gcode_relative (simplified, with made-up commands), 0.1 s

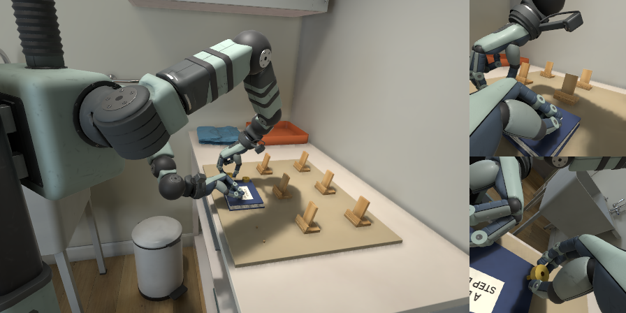R 476 -153 64, 1 0 -100, -44 90 0, 18, tips 12 23 104, 20 54 105, 5 54 105, -9 36 47. L 398 -243 57, 34 -82 -46, -94 -25 -23, 0, tips 11 -33 104, 18 -40 105, 3 -41 105, -10 -41 101. Base. Camera -233 -599 472, 79 48 -38, 53 -85 4

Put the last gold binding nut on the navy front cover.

T1 G91 G1 X0.1 Y-0.4 Z-2.7 A0.0 B0.0 C0.0 S3.4
